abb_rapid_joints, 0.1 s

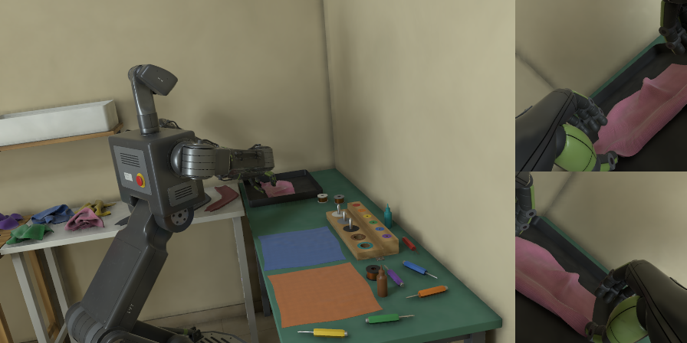R joints 75 -8 -105 76 -161 107 -65, 546 44 62, 42 -25 -87, 77 -41 49, 35, tips 15 22 124, 21 72 126, 4 72 125, -12 73 122, -28 75 109. L joints 92 38 -131 67 -141 -22 -123, 651 184 54, 33 -32 -89, -61 65 -46, 36, tips 15 -21 124, 21 -72 125, 4 -72 125, -13 -73 122, -28 -75 109. Torso joints 351. Base. Camera -658 -1250 663, 64 71 -29, 71 -69 -12
T_ROB_R: MoveAbsJ [75.2,-7.5,-104.6,76.2,-160.6,106.8,-65.5], vmax, fine, tool0;
T_ROB_R: g_MoveTo 35.3;
T_ROB_R: Set_thumb [14.6,21.7,124.2];
T_ROB_R: Set_index [21.0,72.0,125.7];
T_ROB_R: Set_middle [4.0,72.0,125.0];
T_ROB_R: Set_ring [-12.5,72.7,121.5];
T_ROB_R: Set_little [-27.7,74.6,108.8];
T_ROB_L: MoveAbsJ [92.0,37.6,-130.8,67.3,-140.8,-22.0,-122.8], vmax, fine, tool0;
T_ROB_L: g_MoveTo 36.3;
T_ROB_L: Set_thumb [14.9,-20.9,124.4];
T_ROB_L: Set_index [21.1,-72.5,125.4];
T_ROB_L: Set_middle [4.0,-71.9,125.0];
T_ROB_L: Set_ring [-12.8,-72.8,121.8];
T_ROB_L: Set_little [-27.5,-74.9,109.1];
Set_torso [351.2];
Set_base [0.0,0.0,0.0];

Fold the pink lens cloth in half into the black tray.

T_ROB_R: MoveAbsJ [77.2,-6.8,-103.1,79.1,-159.0,108.7,-66.2], vmax, fine, tool0;
T_ROB_R: g_MoveTo 36.1;
T_ROB_R: Set_thumb [14.8,21.6,124.1];
T_ROB_R: Set_index [21.0,72.2,125.7];
T_ROB_R: Set_middle [4.1,72.2,125.0];
T_ROB_R: Set_ring [-12.5,72.9,121.6];
T_ROB_R: Set_little [-28.2,74.0,109.2];
T_ROB_L: MoveAbsJ [96.3,38.3,-133.4,70.2,-141.6,-21.2,-120.1], vmax, fine, tool0;
T_ROB_L: Set_thumb [14.8,-20.9,124.3];
T_ROB_L: Set_index [21.1,-72.4,125.4];
T_ROB_L: Set_middle [3.9,-72.1,124.8];
T_ROB_L: Set_ring [-12.6,-72.4,121.1];
T_ROB_L: Set_little [-27.0,-74.8,109.6];
